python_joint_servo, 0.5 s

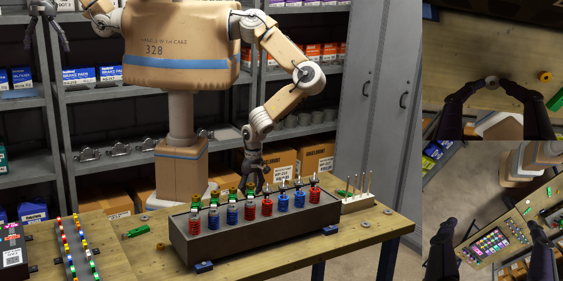R joints -12 146 31 111 -71 53 53, 312 -355 1362, 0 0 -100, 0 100 0, 126, tips 0 -74 146, 0 74 147. L joints 49 51 -113 106 -39 -38 -86, 185 321 845, 0 0 -100, 78 -63 0, 24, tips 0 20 145, 0 -20 146. Torso joints 704. Base. Camera 1574 528 1582, -91 -23 -35, -25 97 0
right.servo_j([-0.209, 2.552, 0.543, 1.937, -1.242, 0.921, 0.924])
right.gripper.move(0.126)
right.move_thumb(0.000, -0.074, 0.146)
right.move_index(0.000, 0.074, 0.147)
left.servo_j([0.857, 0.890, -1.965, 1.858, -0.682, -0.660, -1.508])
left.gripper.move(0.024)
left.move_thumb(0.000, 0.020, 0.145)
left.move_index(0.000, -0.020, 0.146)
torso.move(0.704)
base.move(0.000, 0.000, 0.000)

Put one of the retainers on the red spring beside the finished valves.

left.servo_j([1.111, 0.998, -1.859, 2.011, -1.027, -0.503, -1.344])
left.gripper.move(0.009)
left.move_thumb(0.000, 0.009, 0.142)
left.move_index(0.000, -0.006, 0.140)
